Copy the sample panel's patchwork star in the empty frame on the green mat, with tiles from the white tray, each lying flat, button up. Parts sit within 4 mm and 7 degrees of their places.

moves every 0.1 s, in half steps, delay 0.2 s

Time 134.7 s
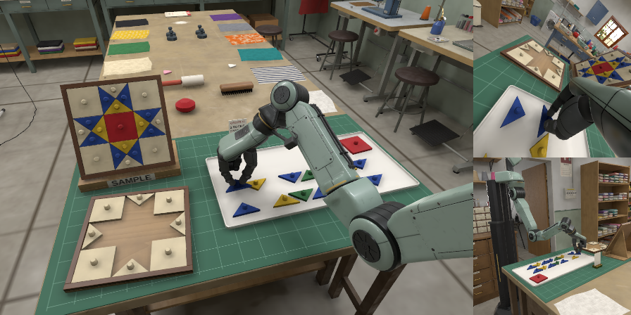C538 R502631393500600501400500494000t519541648i522568650m508552585r486548576e568605328

R414480455
R407494449500502500500m500500496r500501497
R408498447
R406498446500504502500m500501497r500501497
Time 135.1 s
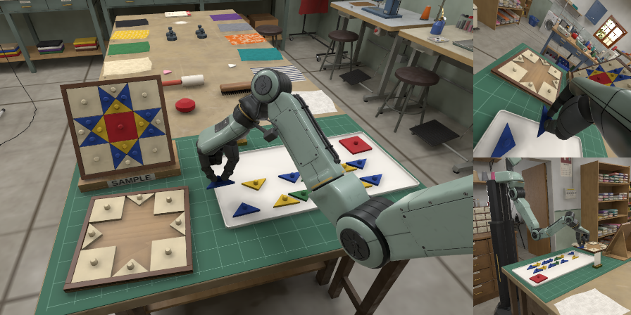C538 R488623385500600500400500495000t519540649i522568651m508552580r486549572e561603328

R406500446
R406502446501502502500
R406500446501502502500m500501499r500501499
R406498446500504502500
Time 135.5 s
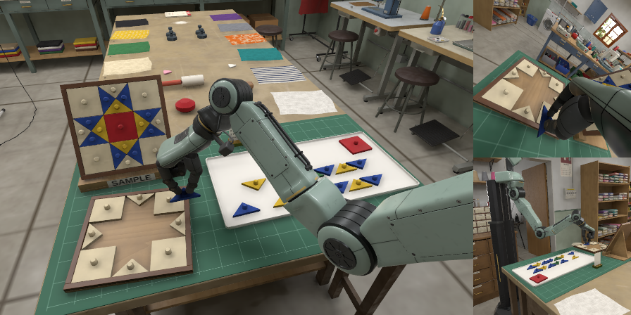C538 R467623374501600499400501497001t519540649i522568651m508553577r486550568e552601324

R405498448
R407500449501502502500
R411502450501504502500
R419506454
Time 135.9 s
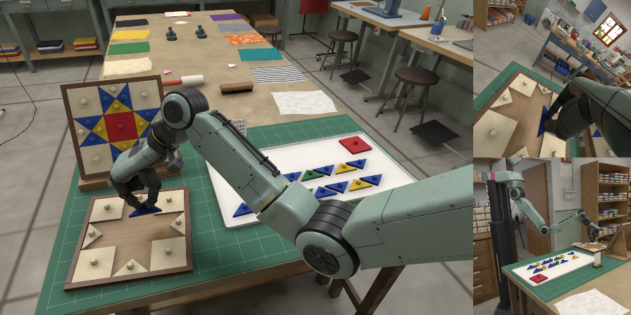C538 R446622362501600499400501499001t519540649i522568651m508554576r486551567e540596321

R435516464
R455526475
R478530489501502502500
R494528499
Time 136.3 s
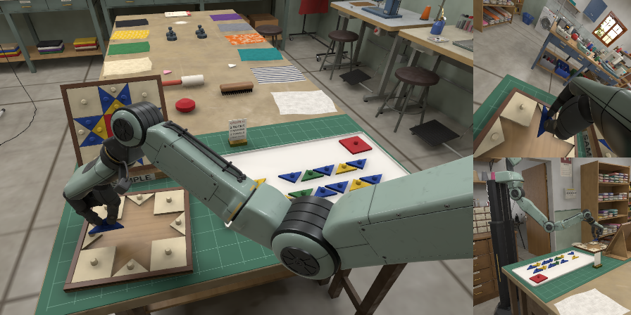C538 R428624352501600500400501501001t519540649i522568651m508554576r486551567e530591317

R502518500
hold
hold
hold
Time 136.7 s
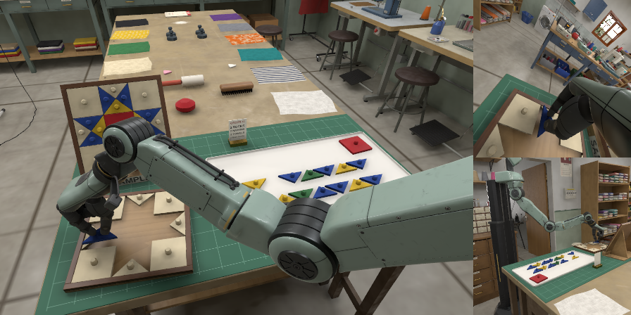C538 R425630350500600500400500502001t519540649i522568651m508554576r486551567e530591316

Rt503511497
hold
hold
R498510500500504500500
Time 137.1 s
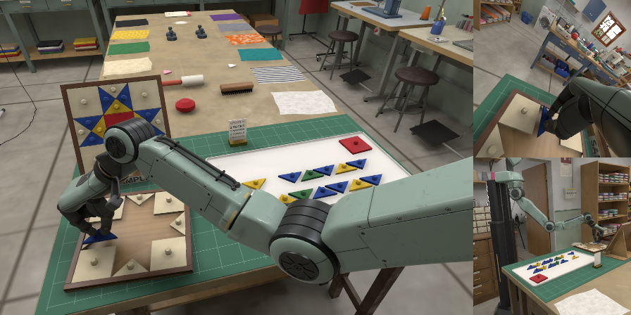C538 R425630350500600500400500502001t519540649i522568651m508554576r486551567e530591316

R499518498500508500500
R499522498
R498520500500502500500
R499516498
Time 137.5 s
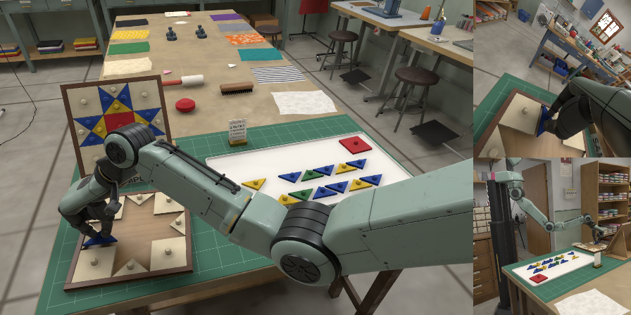C538 R425632350500600500400500505001t519540649i522568651m508554576r486551567e530592315

R495508495
R493504494
R493502496
R496504499
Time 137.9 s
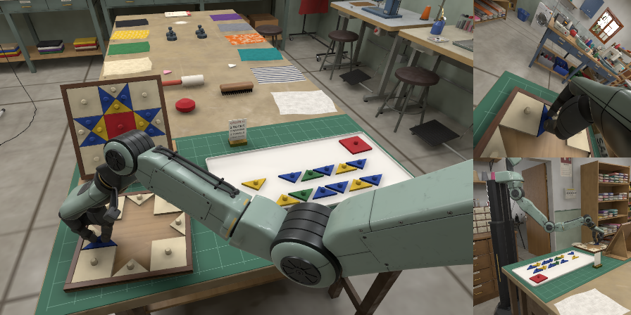C538 R424635349500600500400500505001t519540649i522568651m508554576r486551567e530592315

hold
R500502500
hold
hold
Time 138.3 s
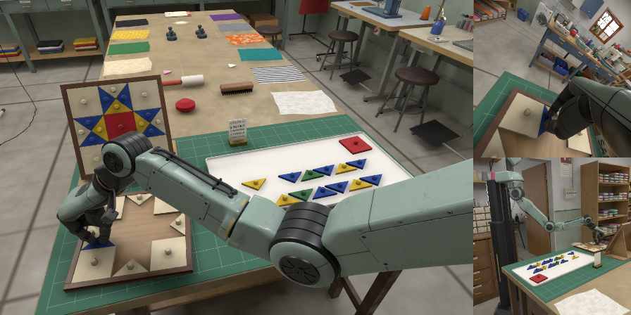C538 R423636349500600500400500505001t519540649i522568651m508554576r486551567e530591314

Rt502508498i501492497
Rt501503499i501497499
Rt500499500i500501500
hold
hold
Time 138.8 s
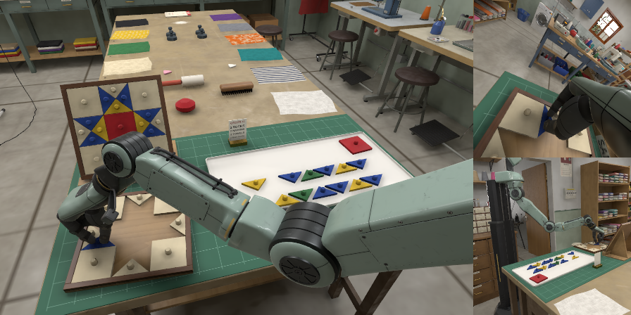C538 R423636349500600500400500505003t519539649i522568650m508554576r486551567e530591314

Rt500499500i499501500
Rt500497500i499504500
Rt501493500i499510500m500499503r500499503
Ri499513499m500500505r500499506
Rt500497500i498512499m500499509r500499506
Rt500501500r500499507
